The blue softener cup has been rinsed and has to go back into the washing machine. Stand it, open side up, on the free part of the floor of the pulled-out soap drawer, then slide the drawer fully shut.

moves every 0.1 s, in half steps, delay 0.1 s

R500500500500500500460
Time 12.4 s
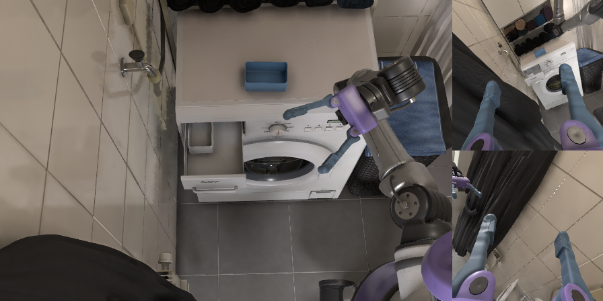C568 R528719343416507446447468578100e571789404 L496767248504507600598520494100e540823166

R499506506500502498460
R499514518499504496460
R500530536499506492460
R499548557500510486482
R498562573499514482500
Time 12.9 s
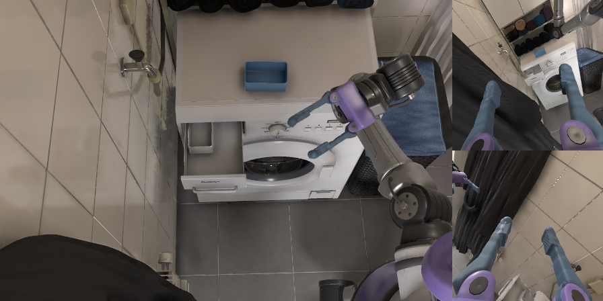C568 R528724349414510449449470581045e569793403 L496767248504507600598520494100e540823166

R497568584499516480500
R498572587499518480500e526554486
R498574587498518478500e558550495
R500574587498518478500e573544498
R498572587500518478500e577536498
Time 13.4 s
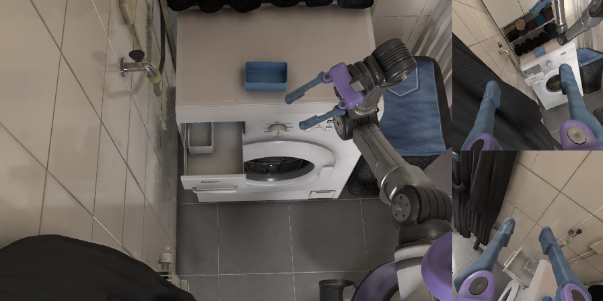C568 R528744372411525462457481588044e573808398 L496767248504507600598520494100e540823166

R498572587500518478500e581530497
R500572587499518480500e582524495
R500572587499518480500e586516494
R500572587499518480500e580504495
R500574587498518478500e572498496
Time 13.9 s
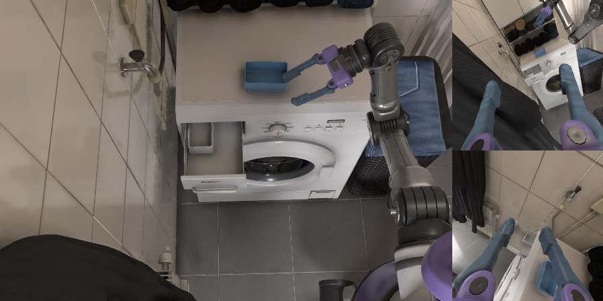C568 R528763396413542476469490594044e595816396 L496767248504507600598520494100e540823166

R500572587498518478500e558494497
R500572587499516480500e536496496
R500572587499518480500
R500572585499518480500
R500572585499518480500
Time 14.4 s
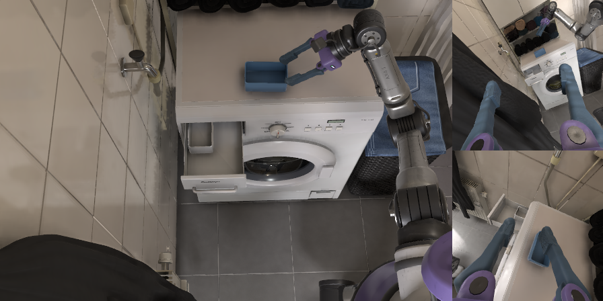C568 R528783420420558488483496598044e608816395 L496767248504507600598520494100e540823166

R500572585500518478500
R500572587500518478500
R501568583499516480500
R500562575499516484500
R499548559500512488500
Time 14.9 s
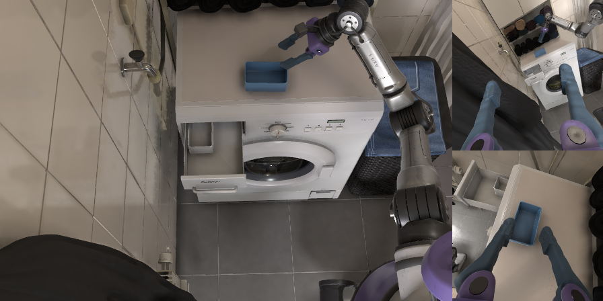C568 R529803444431573498498500600044e610812397 L496767248504507600598520494100e540823166

R498532539500508490500
R497516521501506494500
hold
hold
hold
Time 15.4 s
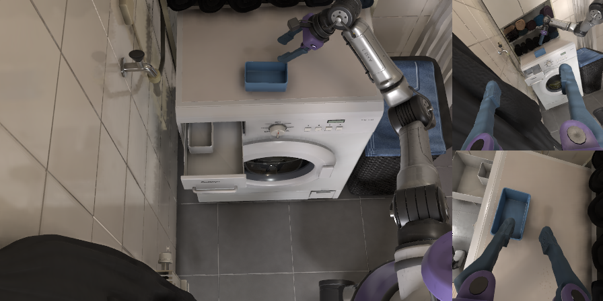C568 R529809451436577502504500600044e609809399 L496767248504507600598520494100e540823166

R500500500
R496508501
R490518500
R479536497
R471552497
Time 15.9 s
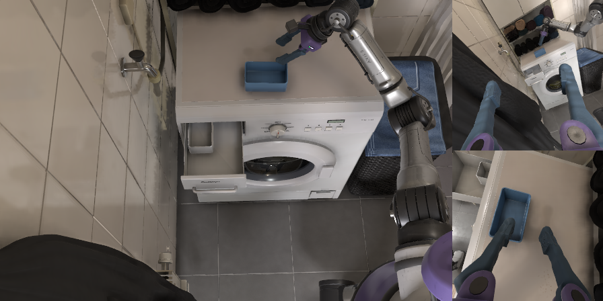C568 R526813451436577502504500600044e609810398 L496767248504507600598520494100e540823166

R471560499
R478560500
R488546498
R494528499
R498512500
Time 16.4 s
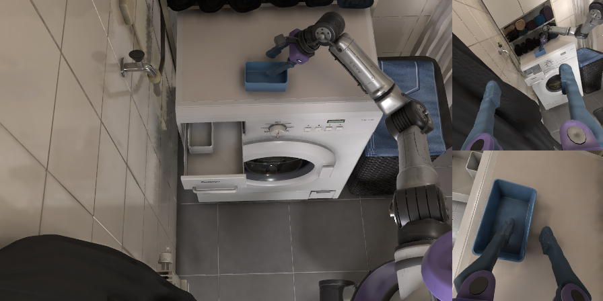C568 R521826451436577502504500600044e609813396 L496767248504507600598520494100e540823166

hold
hold
R500500500500498500460
R500500500500498500460
R500500500500500500460
R500500500500500500460
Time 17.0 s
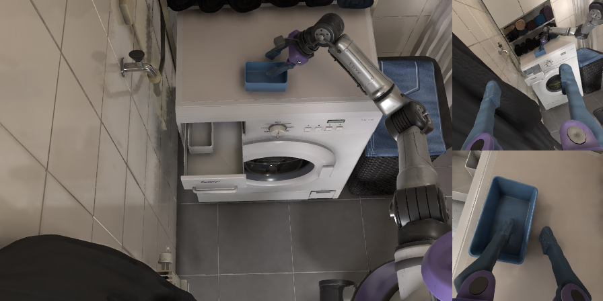C568 R521827451436577502503500600041e609814396 L496767248504507600598520494100e540823166

hold
hold
R500498500
R500488500
R500474498
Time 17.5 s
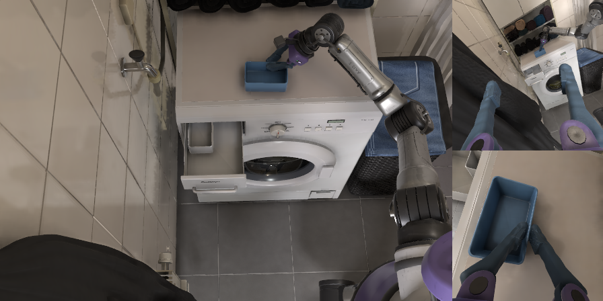C568 R521827451436577502503500600001e609814396 L496767248504507600598520494100e540823166

R492458489
R484450476
R468462454
R455484436500498500500
R445496424500496500500
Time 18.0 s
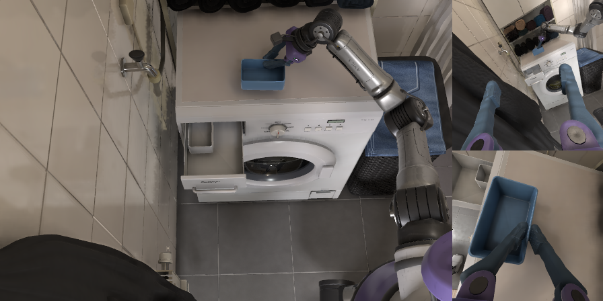C568 R517817445436577502503500600001e608811398 L496767248504507600598520494100e540823166

R442502418498496500500
R442506416
R442510416500496502500
R442520420500496502500
R445536424
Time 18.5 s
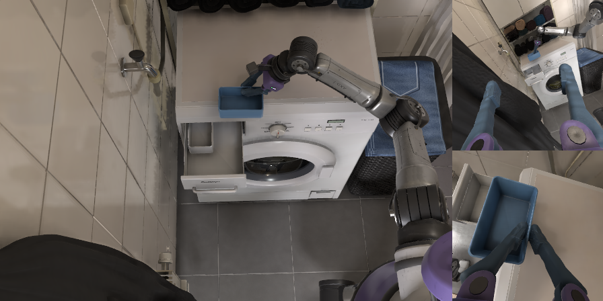C568 R501818423436577501500499600001e604811399 L496767248504507600598520494100e540823166

R455548434498498500500
R465550449
R476542467
R487528482
hold
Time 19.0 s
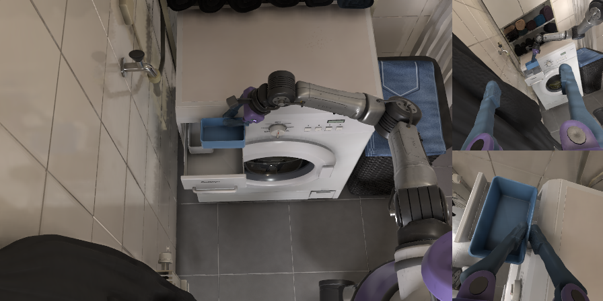C568 R490830408436577499499500600001e601812399 L496767248504507600598520494100e540823166

R500504498
hold
hold
R496502490
R492506475500498502500
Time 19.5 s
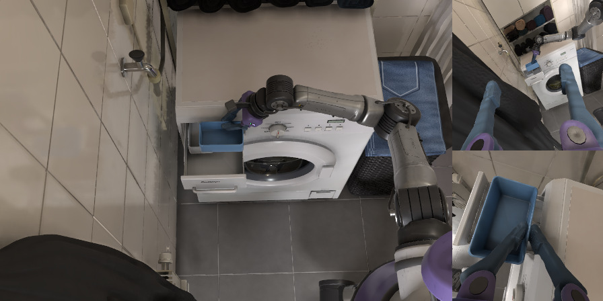C568 R489831407436577499499500600001e601812398 L496767248504507600598520494100e540823166

R485510460
R482520450500500502500e490516491
R486538464
R493556483498498502500
R499568494
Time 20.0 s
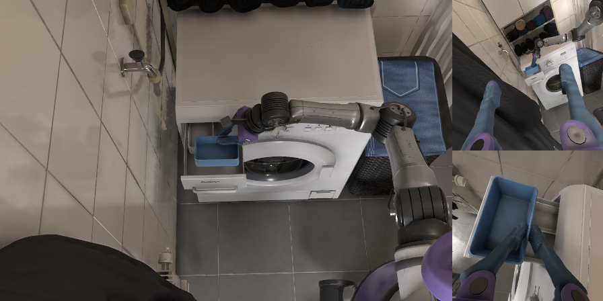C568 R486837397435576499498500600001e599815397 L496767248504507600598520494100e540823166

R502572498500500500500
R500564500
R500554502
R500540500
R500526500
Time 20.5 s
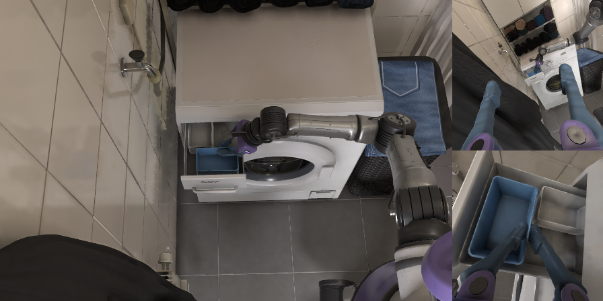C568 R485854396434576498497500600001e601821392 L496767248504507600598520494100e540823166

R500512500
R500504500
hold
hold
R500502500500500500518
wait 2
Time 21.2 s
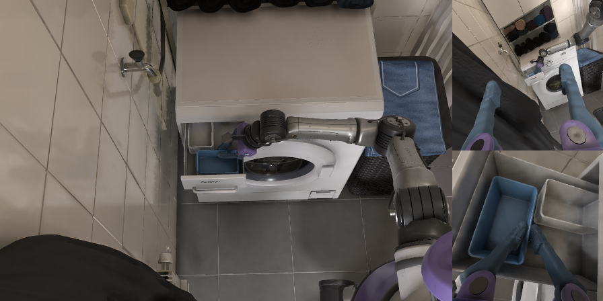C568 R485858396435576498498500600001e601822391 L496767248504507600598520494100e540823166

hold
hold
hold
R502492500
R508482501500502500500
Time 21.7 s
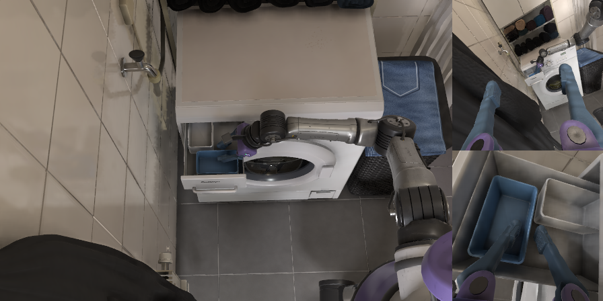C568 R485858396435576498498500600024e601823391 L496767248504507600598520494100e540823166

R516462501
R525440502500504502500
R528428496500508502500
R525430482500514500500
R516446463502520502500
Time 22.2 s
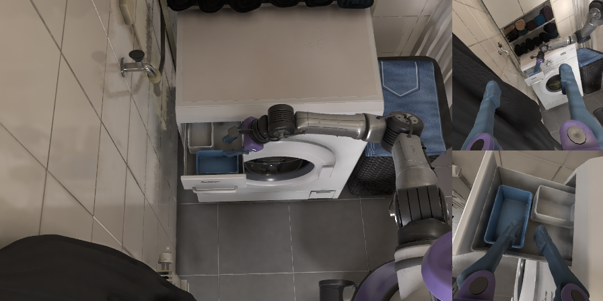C568 R490846396434575501501500600024e606820393 L496767248504507600598520494100e540823166

R505468442503528504500
R496486426501532504500
R491494418501534504500
R489498423501534504500
R491500433501532504500
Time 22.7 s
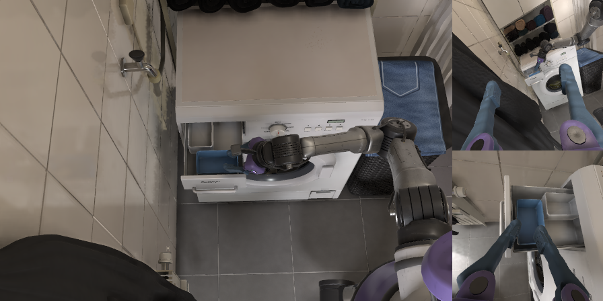C568 R492837380434573519527499596024e600825390 L496767248504507600598520494100e540823166

R490500439501528504500e437486510
R490508453501522504500e437424559
R493520471502520502500e436398569
R495528481500518502500e433404549
R495528485500518502500e434418531
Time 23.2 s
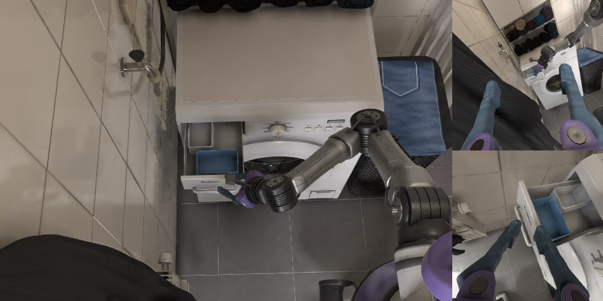C568 R489839365439570537550499586024e582816395 L496767248504507600598520495100e540823166

R497536492500518500500e438434516 L500500500
R494544501500518500500e442444507
R494550503498518502500e447458498
R496542501498516502500e456474493
R496532501500510500500e468486491
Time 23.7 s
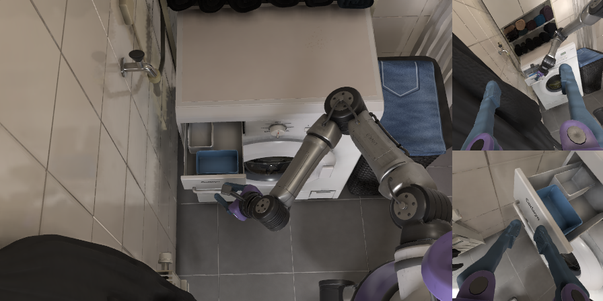C568 R487850363445568548565500576024e566799399 L496767248504507600598520495100e540823166

R498520500500506498500e483494495
hold
R502502500500500500500
hold
R500500500
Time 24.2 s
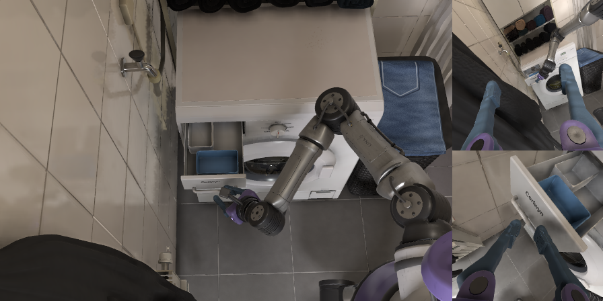C568 R487854363447568551570500572024e561798398 L496767248504507600598520494100e540823166

R500500500500500500476
R500500510
R500500522
R498500537
R498502547
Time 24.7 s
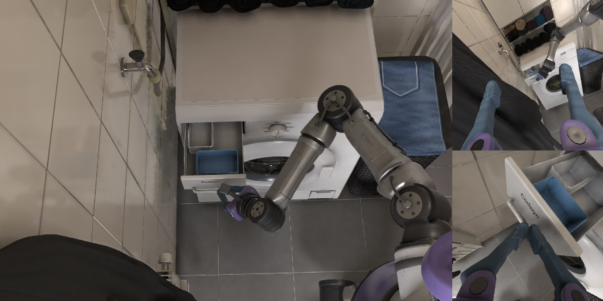C568 R487854367447568551569500572000e563797399 L496767248504507600598520494100e540823166

R498502563
R499500579
R498500589
R497500594
R497500594
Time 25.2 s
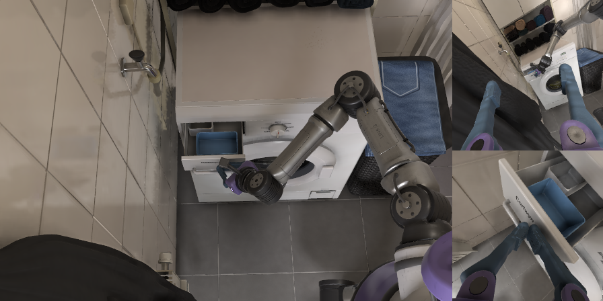C568 R486854386447568551569500572000e572789405 L496767248504507600598520494100e540823166

R499500593
R499500583
R499500569
R498500551
R500500540
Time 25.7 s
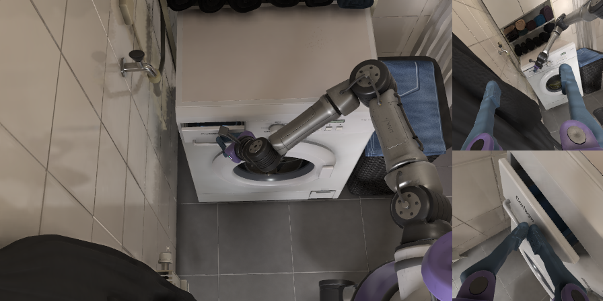C568 R486854407447568551569500572000e580782408 L496767248504507600598520494100e540823166

R501500530
R500500526
R500500524
hold
R500500514
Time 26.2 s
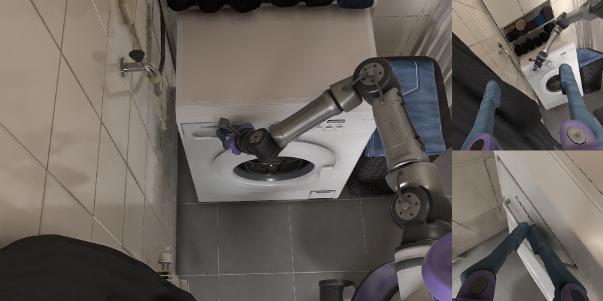C568 R486854411446568549568501573000e582780408 L496767248504507600598520494100e540823166

R501500506
R501500492
R502500475
R501500467
R500500476
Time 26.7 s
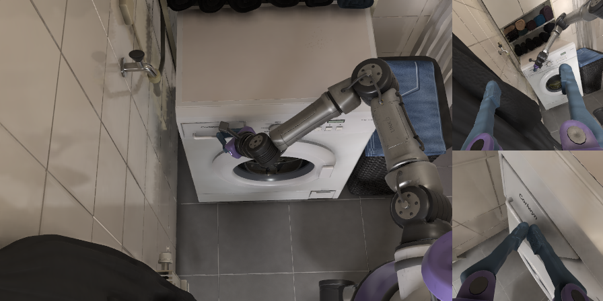C568 R486854408447568551569500572000e581781408 L496767248504507600598520494100e540823166

R500500486
hold
hold
hold
R504494489500500500540
R512486476500500500540
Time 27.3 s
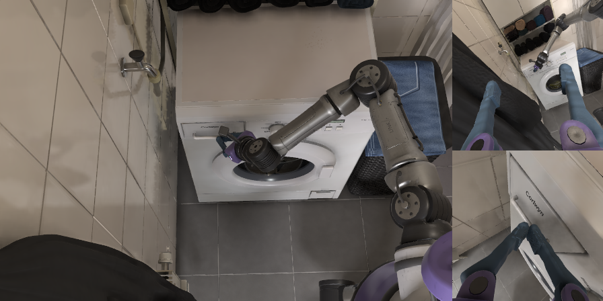C568 R486854406447568551569500572000e580782408 L496767248504507600598520494100e540823166

R521472456500500500540
R531462440500500500540
R533458432500500500540
R534458434500500498540
R525470451500500498523
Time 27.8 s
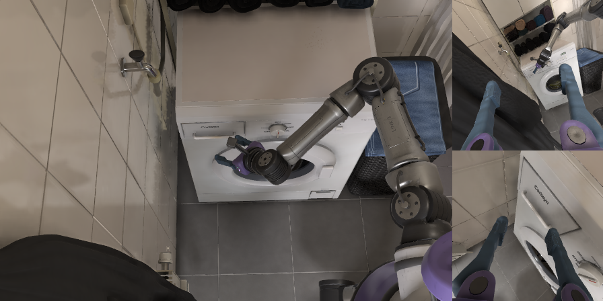C568 R492846393447568551569500572077e582780408 L496767248504507600598520494100e540823166

R516482471
R506492485
hold
R500500500
hold
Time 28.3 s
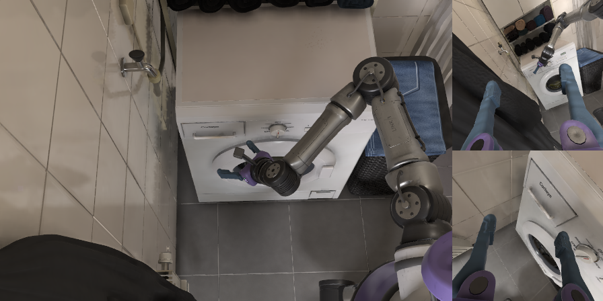C568 R496841385447568551569500572100e581780408 L496767248504507600598520494100e540823166

hold
hold
hold
hold
hold
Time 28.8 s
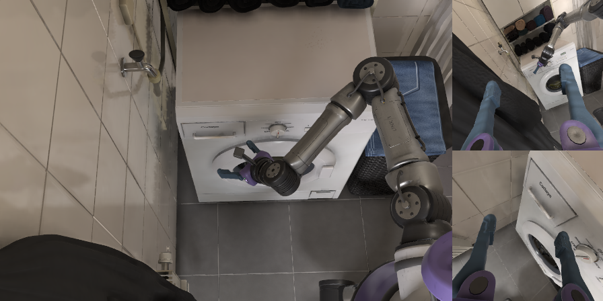C568 R496841385447568551569500572100e581780408 L496767248504507600598520494100e540823166

hold
hold
hold
hold
hold
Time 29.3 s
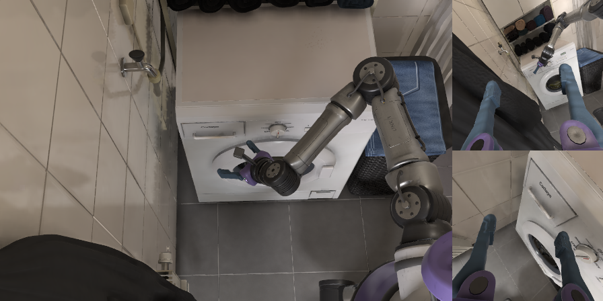C568 R496841385447568551569500572100e581780408 L496767248504507600598520494100e540823166

done
